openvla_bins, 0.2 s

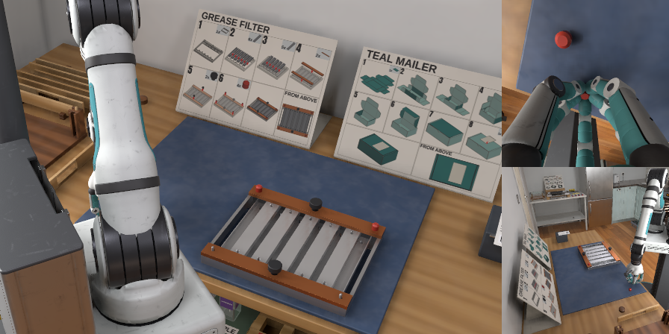R -306 116 1519, -4 81 59, 61 49 -63, 10, tips 0 -13 146, 12 -4 147, 7 10 147, -8 11 147, -13 -4 146. Base. Camera 1833, 4 -80 -59

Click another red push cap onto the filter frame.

129 120 122 128 128 128 0 128 128 128 128 128 128 128 128 128 128 128 128 128 128 128 128 128 128
